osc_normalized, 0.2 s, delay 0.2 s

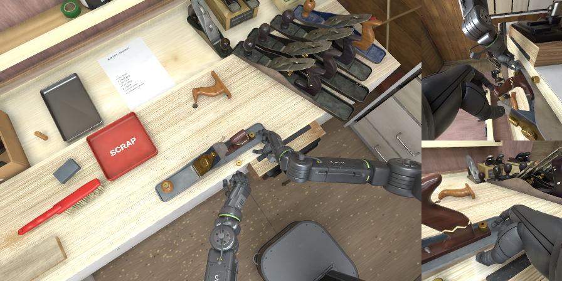R 621 -7 30, 50 44 -75, 66 -75 0, 37, tips 13 6 104, 13 73 105, 5 37 62, -8 34 55, -18 32 50. L 559 158 130, 81 -19 -56, 7 97 -24, 22, tips 13 -15 105, 13 -63 105, 6 -37 62, -8 -34 55, -18 -33 50. Base. Camera 466 293 968, 26 -17 -95, -59 -81 -1

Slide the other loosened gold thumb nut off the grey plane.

[0.057, -0.054, 0.011, 0.018, -0.012, 0.194, 0.53, 0.003, 0.062, -0.003, 0.003, -0.063, -0.003, 0.000, 0.000, 0.000, 0.000, 0.000, 0.000, 0.000, 0.000, 0.000, 0.000, 0.000, 0.000, 0.000, 0.000, 0.000, 0.45, 0.000, 0.000, 0.000, 0.000, 0.000, 0.000, 0.000, 0.000, 0.000, 0.000, 0.000, 0.000, 0.000, 0.000, 0.000, 0.000, 0.000, 0.000]
